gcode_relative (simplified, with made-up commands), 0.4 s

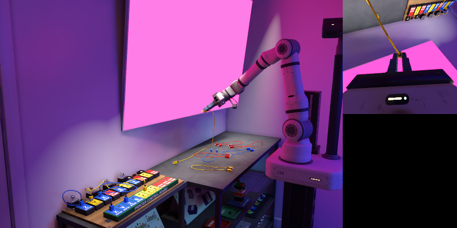R 45 -517 358, 47 -67 -58, 88 28 39, 11. Base. Camera 1684 295 654, -83 -53 -18, -54 84 0

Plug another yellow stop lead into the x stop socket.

G91 G1 X-19.4 Y9.1 Z44.7 A0.8 B-6.5 C-14.8 S0.0
